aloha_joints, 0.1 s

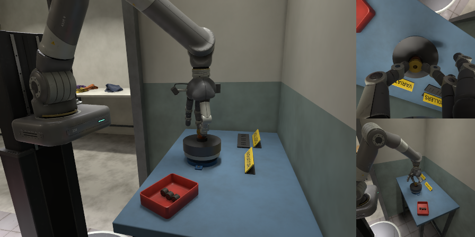R joints 8 27 35 108 -36 60 -103, 540 178 123, 0 0 -100, -55 84 0, 26, tips 0 -26 175, 30 96 176, 0 23 177, -30 96 176. Torso joints 763. Base. Camera 781 -529 361, -41 87 -26, 91 41 -4
[0.140, 0.475, 0.607, 1.880, -0.623, 1.043, -1.794, 0.17, 0.000, -0.026, 0.175, 0.030, 0.096, 0.176, 0.000, 0.023, 0.177, -0.030, 0.096, 0.176, 0.763, 0.000, 0.000, 0.000]

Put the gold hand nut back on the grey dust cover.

[0.068, 0.457, 0.515, 1.878, -0.562, 1.031, -1.393, 0.07, 0.000, -0.012, 0.171, 0.030, 0.096, 0.176, 0.000, 0.003, 0.170, -0.030, 0.095, 0.176, 0.763, 0.000, 0.000, 0.000]
